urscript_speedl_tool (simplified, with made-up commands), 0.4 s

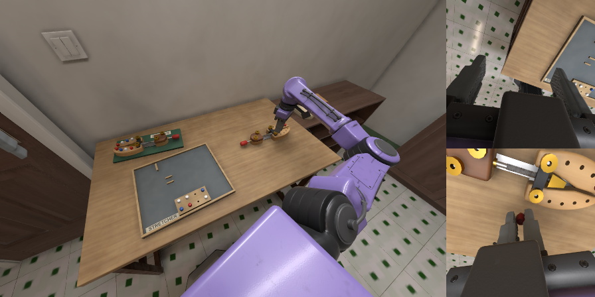R 277 494 562, -1 100 -1, 63 1 78, 13. L -533 277 198, 0 100 0, 78 0 63, 94. Base. Head -39 49. Camera 593, 0 75 66, 100 0 0

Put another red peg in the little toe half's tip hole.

right: speedl(in_tool([-0.028, 0.196, 0.036, 0.02, 0.00, 0.20]), a=5)
right: rq_move(254)
left: speedl(in_tool([0.000, 0.001, 0.000, 0.00, 0.00, 0.00]), a=5)
left: rq_move(0)
set_base([0.000, 0.000, 0.000])
set_head([0.00, 0.00])
